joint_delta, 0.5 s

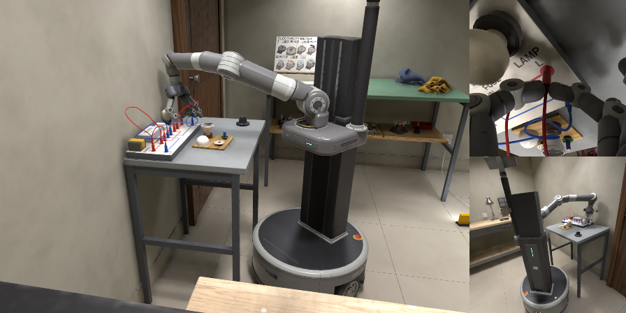R joints 27 64 -68 63 18 120 54, 434 -521 866, 1 22 -98, -100 -3 -1, 3, tips 0 -15 159, 30 94 176, 0 11 161, -30 95 176. Torso joints 607. Base. Camera 1254 1045 1396, -54 -74 -39, -80 59 -1

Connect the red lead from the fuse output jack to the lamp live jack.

R499514503504515484506497t500521485i500501500m500469476r500500500 B500500500
